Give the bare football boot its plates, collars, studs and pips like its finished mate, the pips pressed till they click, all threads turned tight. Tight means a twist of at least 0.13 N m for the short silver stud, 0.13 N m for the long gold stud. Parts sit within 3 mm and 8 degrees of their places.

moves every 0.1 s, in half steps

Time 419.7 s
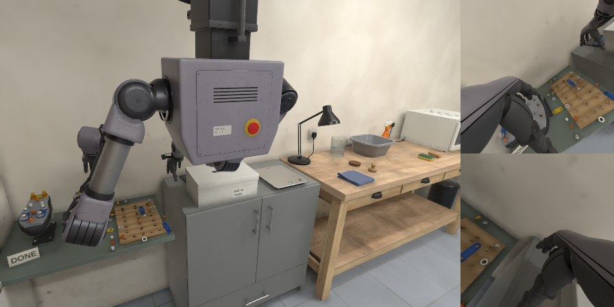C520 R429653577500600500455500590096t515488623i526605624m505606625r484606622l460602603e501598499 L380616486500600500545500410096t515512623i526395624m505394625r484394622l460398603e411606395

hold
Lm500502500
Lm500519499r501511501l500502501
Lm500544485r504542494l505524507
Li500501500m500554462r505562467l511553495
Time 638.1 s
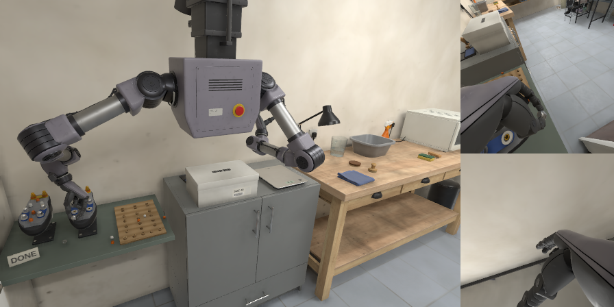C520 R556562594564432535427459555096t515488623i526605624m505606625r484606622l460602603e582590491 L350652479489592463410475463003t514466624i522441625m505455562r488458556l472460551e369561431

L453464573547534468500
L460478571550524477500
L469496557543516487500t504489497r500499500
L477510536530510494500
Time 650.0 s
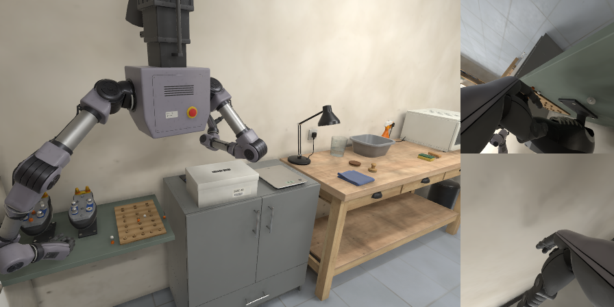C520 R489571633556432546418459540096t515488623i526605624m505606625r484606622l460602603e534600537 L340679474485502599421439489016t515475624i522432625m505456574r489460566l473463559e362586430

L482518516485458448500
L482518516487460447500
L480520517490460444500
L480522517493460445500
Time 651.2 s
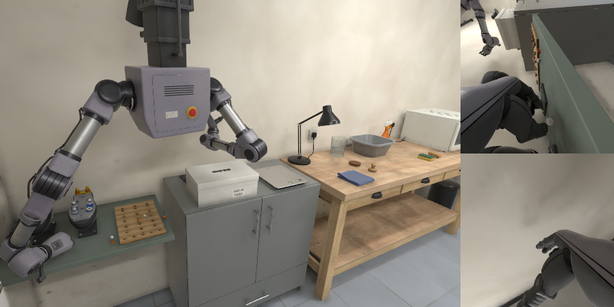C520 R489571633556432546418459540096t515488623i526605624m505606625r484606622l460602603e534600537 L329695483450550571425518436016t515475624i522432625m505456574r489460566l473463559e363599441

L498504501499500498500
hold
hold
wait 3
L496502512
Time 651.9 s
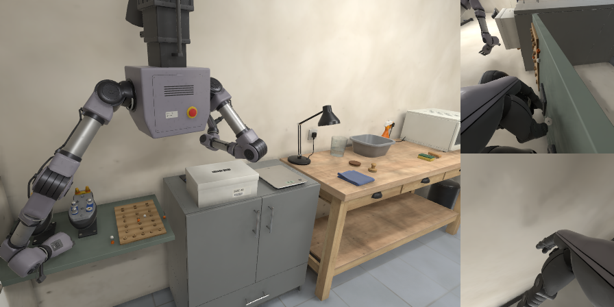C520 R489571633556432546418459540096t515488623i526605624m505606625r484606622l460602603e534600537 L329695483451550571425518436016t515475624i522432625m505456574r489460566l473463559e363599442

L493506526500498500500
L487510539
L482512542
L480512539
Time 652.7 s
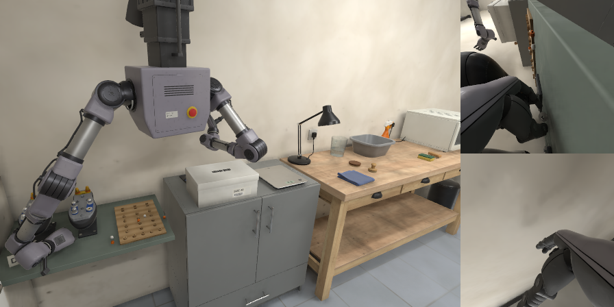C520 R489571633557432546418459540096t515488623i526605624m505606625r484606622l460602603e534600537 L323699496450550571426518435016t515475624i522432625m505456574r489460566l473463559e360604450

L496504505
L499502503
hold
hold
hold
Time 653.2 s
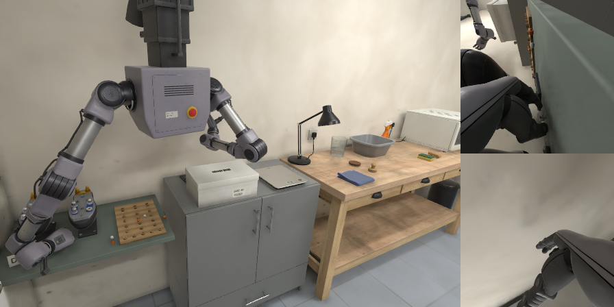C520 R489571633556432546418459540096t515488623i526605624m505606625r484606622l460602603e534600537 L322700496450550571426518435016t515475624i522432625m505456574r489460566l473463559e360605451

Lt500498500i500501500
Lt500495500i499504500
hold
Lt500495500i499504500
Lt500496500i499504500
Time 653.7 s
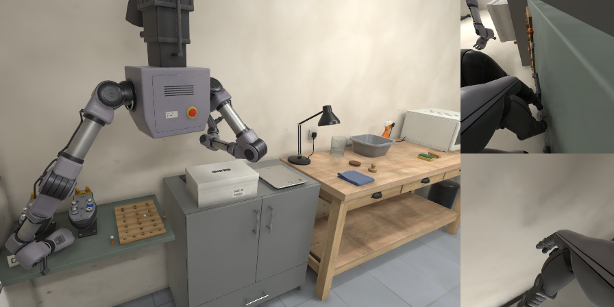C520 R489571633556432546418459540096t515488623i526605624m505606625r484606622l460602603e534600537 L322700496450550571426518435008t515470624i522437625m505456574r489460566l473463559e360605451

Lt500496500i499504500
Lt500496500i499505500
Lt501497499i500503499
Lt501496498i500504498m500500497r500500498l500500498
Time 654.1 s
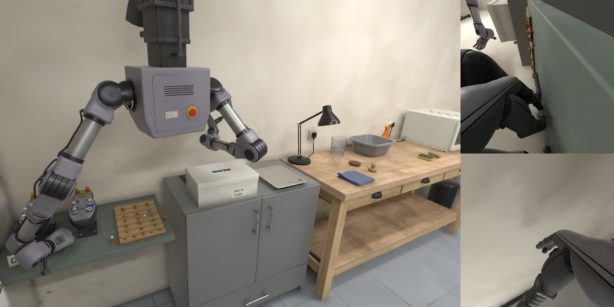C520 R489571633556432546418459540096t515488623i526605624m505606625r484606622l460602603e534600537 L322700496450550571426518435006t515468625i522438626m505456574r489460566l473463559e360605451

Lt501494498i499506498r500500497
Lm500500497r500500497l500500497
Lm500500497r500500497
Lr500499498l500499498
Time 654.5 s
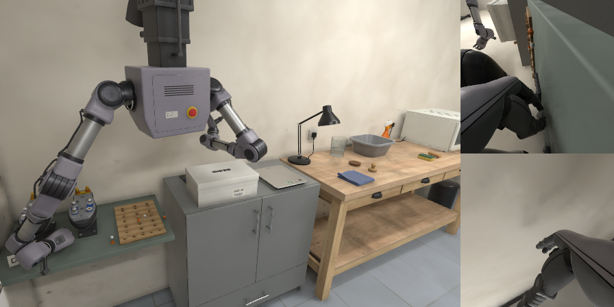C520 R489571633556432546418459540096t515488623i526605624m505606625r484606622l460602603e534600537 L322700496450550571426518435004t514467624i522439626m505456570r489460562l473462556e360605451

Lm500500498
L501498497
L501498494
L505498492
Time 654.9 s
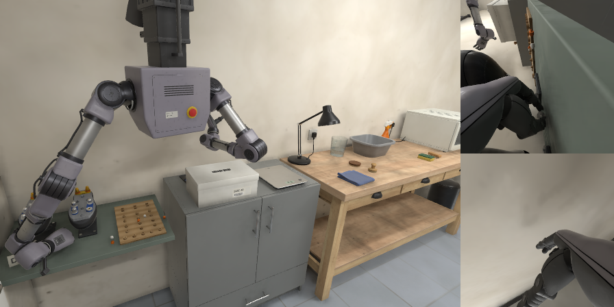C520 R489571633556432546418459540096t515488623i526605624m505606625r484606622l460602603e534600537 L322699495450550571426518435004t514467624i522440625m505456568r489459561l473462555e360605450

L507500488
L517500475
L529498460
L538498452
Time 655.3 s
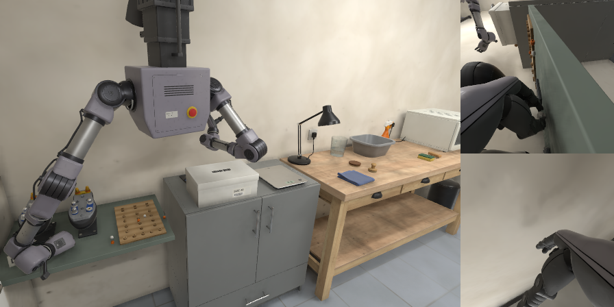C520 R489571633556432546418459540096t515488623i526605624m505606625r484606622l460602603e534600537 L327699489450550571426518435004t514467624i522440625m505456568r489459561l473462555e362604448

L541500457
L548500467500506500500
L550500475500514500500
L542500484500522500500
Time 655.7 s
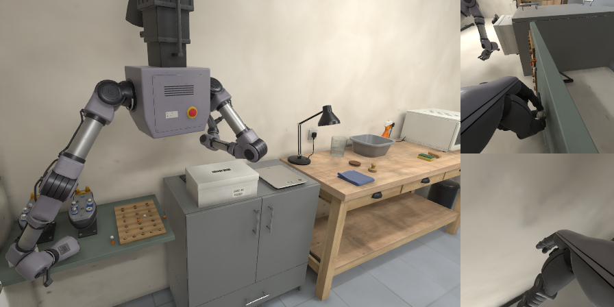C520 R489571633556432546418459540096t515488623i526605624m505606625r484606622l460602603e534600537 L337699482455550574422518440004t514467624i522440625m505456568r489459561l473462555e365602444

L534500494500526500500
L528500503500530500500
L528500503500530500500
L528500506500530500500
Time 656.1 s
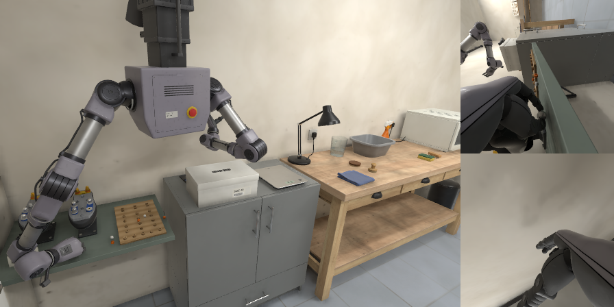C520 R489571633556432546418459540096t515488623i526605624m505606625r484606622l460602603e534600537 L344699483471550582411517458004t514467624i522440625m505456568r489459561l473462555e365603445

L530500509500530500500
L531500515500530500500
L535500518499530498500
L542500521499528498500
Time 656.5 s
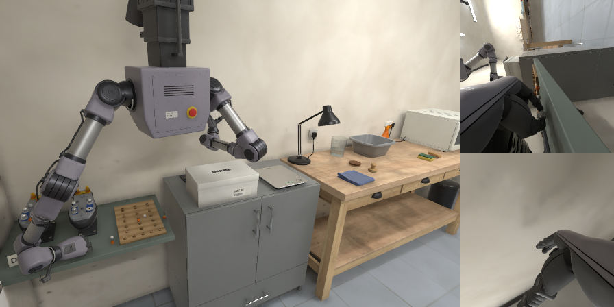C520 R489571633557432546418459540096t515488623i526605624m505606625r484606622l460602603e534600537 L351699486487550586405517476004t514467624i522440625m505456568r489459561l473462555e365604446

L546500523500526500500
L543500522500520500500
L534500519500514500500
L530502516500508500500
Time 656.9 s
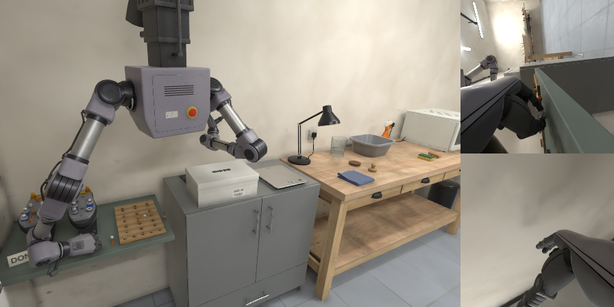C520 R489571633557432546418459540096t515488623i526605624m505606625r484606622l460602603e534600537 L361699490501550587402517491004t514467624i522440625m505456568r489459561l473462555e369604444

L530502516502504499500
L524502515
L515502509500502500500
L508502505
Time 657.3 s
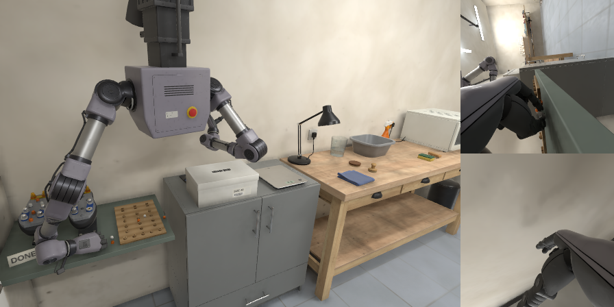C520 R489571633556432546418459540096t515488623i526605624m505606625r484606622l460602603e534600537 L365700493503550587402517493004t514467624i522440625m505456568r489459561l473462555e372605444

hold
hold
L500500500
hold
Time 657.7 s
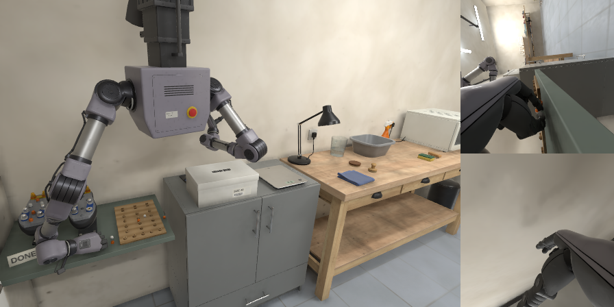C520 R489571633556432546418459540096t515488623i526605624m505606625r484606622l460602603e534600537 L365700493503550587402517493004t514467624i522440625m505456568r489459561l473462555e372605444

hold
Lt501498500i500503499
Lt500499500i500501500
Lt500501500i500499500
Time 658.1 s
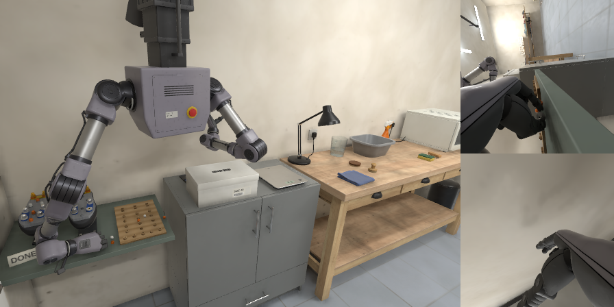C520 R489571633556432546418459540096t515488623i526605624m505606625r484606622l460602603e534600537 L365700493503550587402518493005t514468624i522439626m505456568r489459561l473462555e372605444

Li500499500
Lt500501500i500499500
Lt500501500i500498500
Lt500505500i500496500
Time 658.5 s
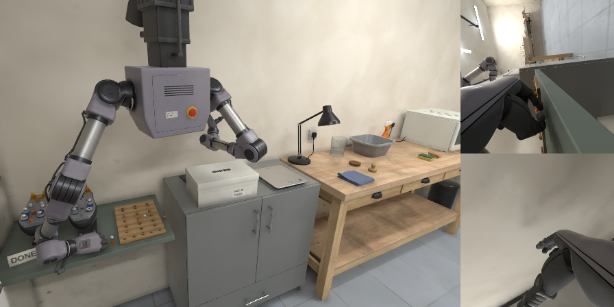C520 R489571633556432546418459540096t515488623i526605624m505606625r484606622l460602603e534600537 L365700493503550587402517493008t514469624i522437626m505456568r489459561l473462555e372605444

Lt500504500
Lt501503500i500497500m500500503r500501502l500500502
Lm500500504r500501504l500501503
Lt501501500m500500504l500501503
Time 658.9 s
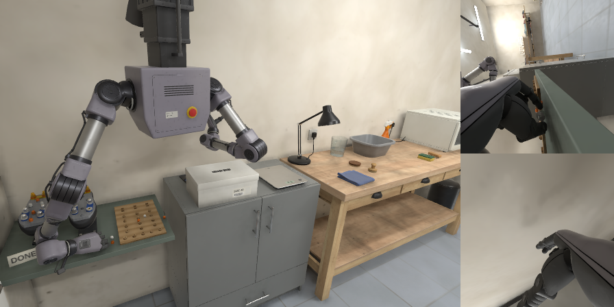C520 R489571633556432546418459540096t515488623i526605624m505606625r484606622l460602603e534600537 L365700493503550587402518493013t514473624i522434626m505456572r489460564l473462558e372605444

Lm500500503r500500503
Ll500500501
Ll500500501
L501496497
L500490493
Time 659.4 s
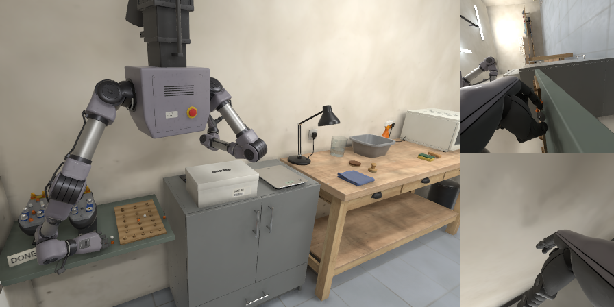C520 R489571633556432546418459540096t515488623i526605624m505606625r484606622l460602603e534600537 L366699493503550587402518493014t515473624i522434626m505456574r489460566l473463559e372604443

L503484479498502501500
L508476461497508499500
L519474438496516500500
L530482414492524503500
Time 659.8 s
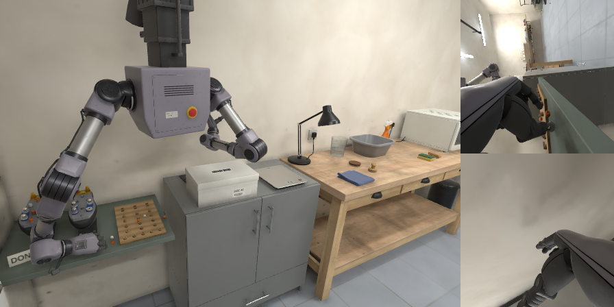C520 R489571633556432546418459540096t515488623i526605624m505606625r484606622l460602603e534600537 L369695483509552585401517501014t515473624i522434626m505456574r489460566l473463559e372599437

L532492410491528504500
L526498426491524504500
L518502450493518504500
L512500466497512502500
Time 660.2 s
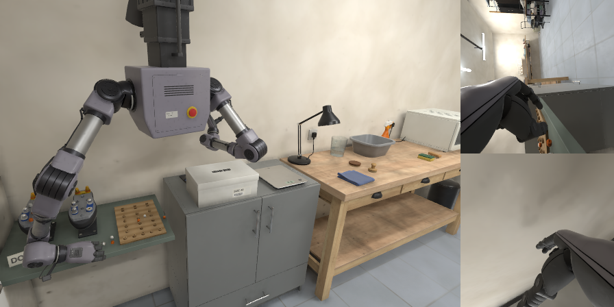C520 R489571633556432546418459540096t515488623i526605624m505606625r484606622l460602603e534600537 L374694468521557579402514515014t515473624i522434626m505456574r489460566l473463559e372594433

L506500480497506499500
L502500492
hold
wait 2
B497498501
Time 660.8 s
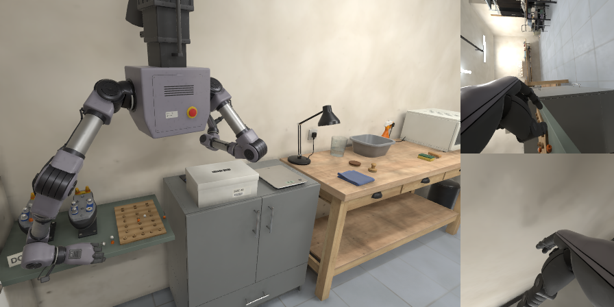C520 R489571633556432546418459540096t515488623i526605624m505606625r484606622l460602603e534600537 L375694466522558578403515517014t515473624i522434626m505456574r489460566l473463559e372594432

B490493505
B480487511
B469480517
B460473521
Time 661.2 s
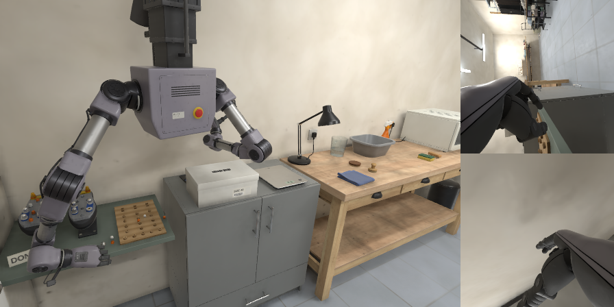C520 R494571631555432548417459537096t515488623i526605624m505606625r484606622l460602603e542600536 L384694462520558579402515514014t515473624i522434626m505456574r489460566l473463559e383594427

B453468524
B449465527
B447464529
B447463529
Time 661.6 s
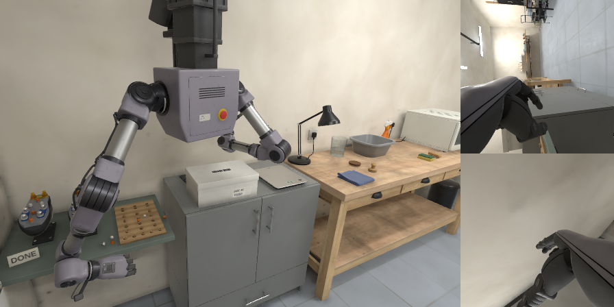C520 R510571627551432552414459531096t515488623i526605624m505606625r484606622l460602603e565600537 L414694450514558580401515506014t515473624i522434626m505456574r489460566l473463559e416594415

B450466527
B455469524
B461474521
B468478517
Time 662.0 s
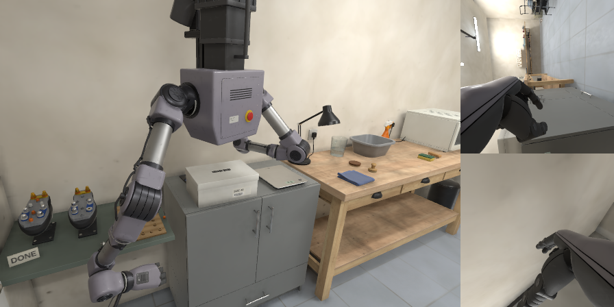C520 R525571625547432556412459524096t515488623i526605624m505606625r484606622l460602603e587600539 L443694441508558581401515499014t515473624i522434626m505456574r489460566l473463559e447594407

B479486512
B489493506
hold
hold
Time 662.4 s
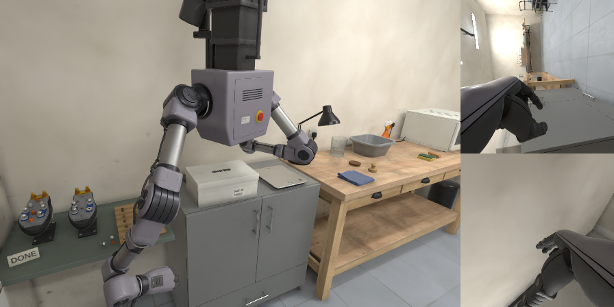C520 R530571625546432557411459522096t515488623i526605624m505606625r484606622l460602603e593600540 L452694438506558581401515496014t515473624i522434626m505456574r489460566l473463559e456594405

hold
hold
hold
L493492505500510511500i500501500
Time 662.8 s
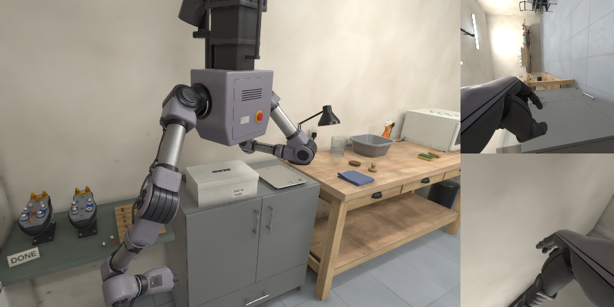C520 R530571625546432557412459522096t515488623i526605624m505606625r484606622l460602603e593600540 L452694439506558581401515497014t515473624i522434626m505456574r489460566l473463559e456594405

L485484510500522522500
L472478517500536534500
L463476525503544542500
L457476532504548543500
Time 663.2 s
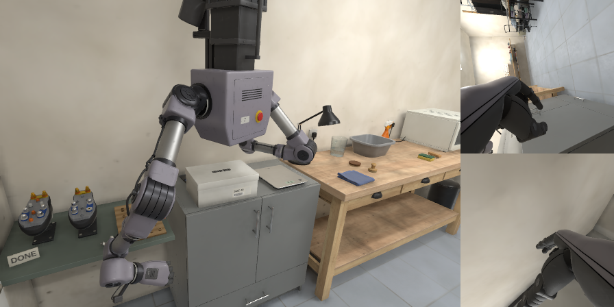C520 R530571625546432557412459522096t515488623i526605624m505606625r484606622l460602603e593600540 L447690442512560579402492520013t515473624i522434626m505456574r489460566l473463559e454586399

L451478534504552543500
L451480534504552543500i500499500
L450482537506554543500
L451484534504552539500
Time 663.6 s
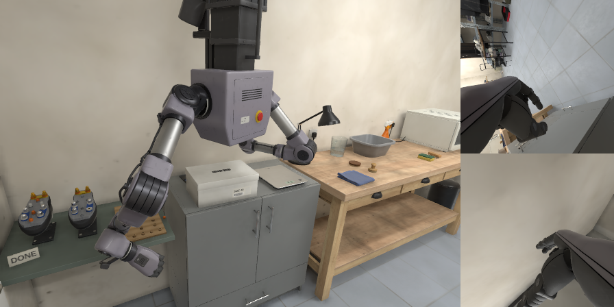C520 R530571625546432557412459522096t515488623i526605624m505606625r484606622l460602603e593600540 L436686449523562575425462555013t515473624i522434626m505456574r489460566l473463559e451583397

L450482537504554539500
L450482537504554537500
L450484537504556537500
L450486537503556535500
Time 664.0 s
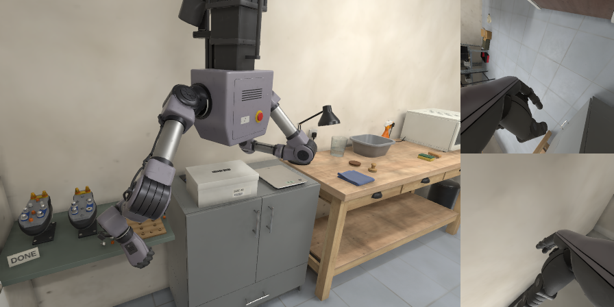C520 R530571625546432557412459522096t515488623i526605624m505606625r484606622l460602603e593600540 L426682456534568565465445576014t515473624i522434626m505456574r489460566l473463559e453587400

L451486538502558533500
L451486538500558534500
L451486538500560534500
L452486538497560531500
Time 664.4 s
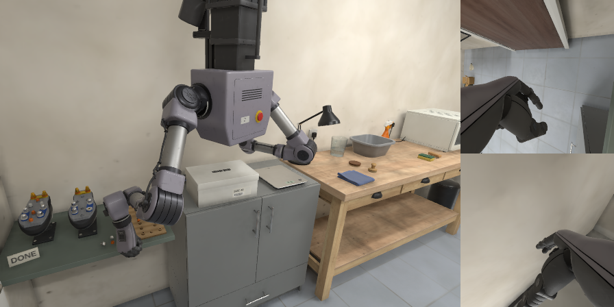C520 R530571625546432557412459522096t515488623i526605624m505606625r484606622l460602603e593600539 L415679464541577549515441580014t515473624i522434626m505456574r489460566l473463559e459599409

L451486540495560532500
L453488540493558531500
L455488539492558529500
L455488539490560530500
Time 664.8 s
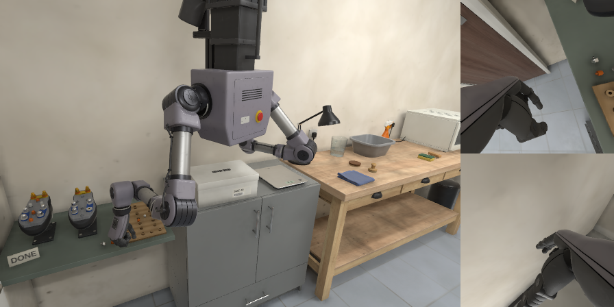C520 R530571625546432557412459522096t515488623i526605624m505606625r484606622l460602603e593600539 L405676471539588528560453565014t515473624i522434626m505456574r489460566l473463559e466611424

L457490538488560530500
L457492538486560529500
L458492540483560528500
L458492540479560529500
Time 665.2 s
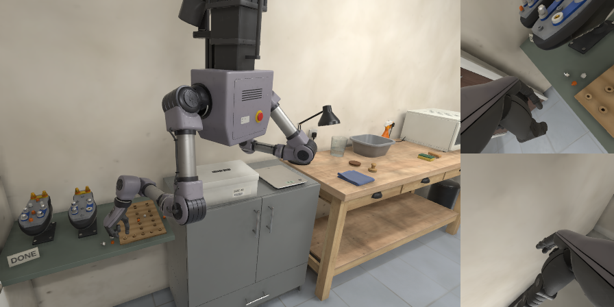C520 R530571625546432557412459522096t515488623i526605624m505606625r484606622l460602603e593600539 L396674477528596506587471540014t515473624i522434626m505456574r489460566l473463559e472618439

L461494537479558529500
L461496537477556530500
L461496537475556529500
L461498537473556530500
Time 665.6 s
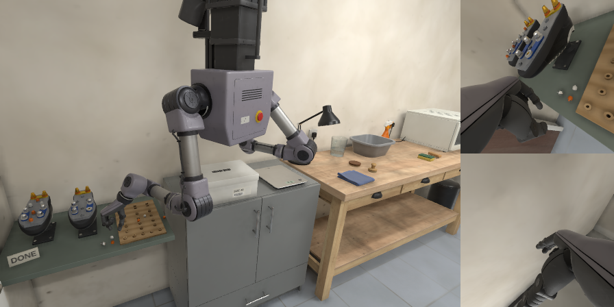C520 R530571625546432557412459522096t515488623i526605624m505606625r484606622l460602603e593600539 L385672485501598480600498497014t515473624i522434626m505456574r489460566l473463559e476620449

L464500533471552531500
L465502531467552530500
L465504531467550530500
L466506528465548531500
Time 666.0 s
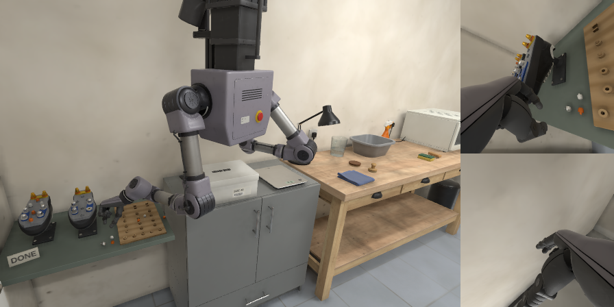C520 R530571625546432557412459522096t515488623i526605624m505606625r484606622l460602603e593600539 L375671492469587463590514458014t515473624i522434626m505456574r489460566l473463559e478621454

L471508524465544531500
L477510518469536525500
L485512510479526517500
L491512504487518511500
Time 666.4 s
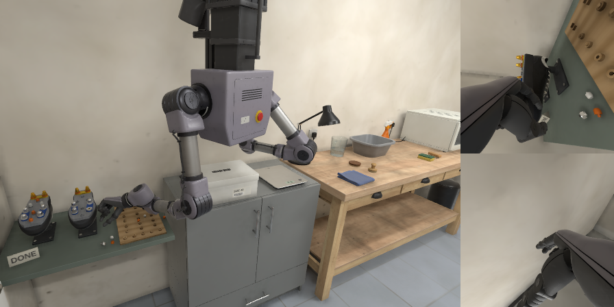C520 R530571625546432557412459522096t515488623i526605624m505606625r484606622l460602603e593600540 L369672495444570456572516433014t515473624i522434626m505456574r489460566l473463559e475621453

L494510500492512507500
L498506501
hold
L500502500500500500500
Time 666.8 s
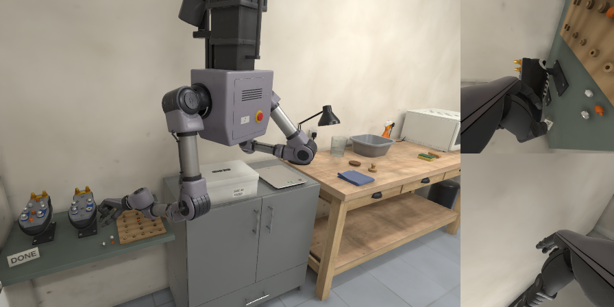C520 R530571625546432557412459522096t515488623i526605624m505606625r484606622l460602603e593600540 L368673496439566457568516429014t515473624i522434626m505456574r489460566l473463559e474621451

hold
hold
hold
hold
L502522499507500502500
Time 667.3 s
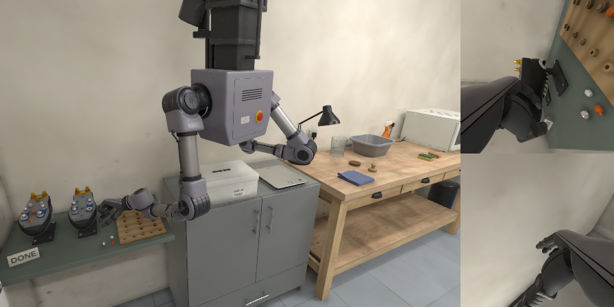C520 R530571625546432557412459522096t515488623i526605624m505606625r484606622l460602603e593600540 L368673496439566457568517429014t515473624i522434626m505456574r489460566l473463559e474621451

L503546497514502503500
L504558494516504502500
L502556495516504502500
L501556497518504502500
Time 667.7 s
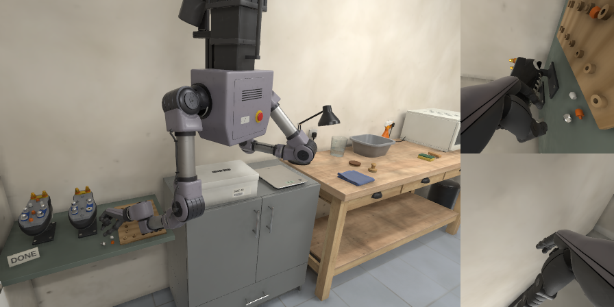C520 R530571625546432557412459522096t515488623i526605624m505606625r484606622l460602603e593600540 L369685495436569466566526430014t515473624i522434626m505456574r489460566l473463559e469621447

L500554496518504502500
L498554494518504502500
L496554495517504500500
L497538497
